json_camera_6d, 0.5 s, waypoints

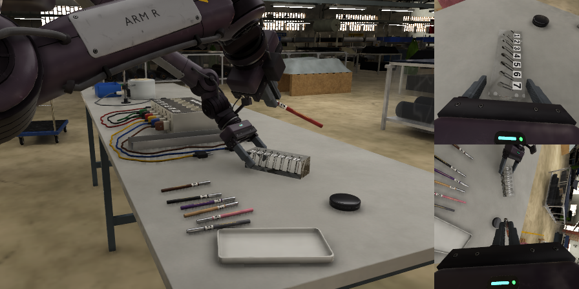R 102 -87 696, 41 46 79, 41 -86 30, 7. L 121 40 1084, 61 76 -24, -58 22 -78, 88. Camera 349, 0 -97 -26
{"right": {"position": [0.102, -0.087, 0.696], "rotation": [-0.817, -0.196, 0.542, 0.406, -0.864, 0.299], "gripper": 0.007}, "left": {"position": [0.121, 0.040, 1.084], "rotation": [0.542, -0.616, -0.572, -0.582, 0.216, -0.784], "gripper": 0.088}}

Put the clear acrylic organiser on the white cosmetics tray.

{"right": {"position": [0.102, -0.087, 0.696], "rotation": [-0.817, -0.196, 0.542, 0.405, -0.864, 0.299], "gripper": 0.000}, "left": {"position": [0.121, 0.041, 1.085], "rotation": [0.543, -0.616, -0.571, -0.582, 0.215, -0.784], "gripper": 0.037}}
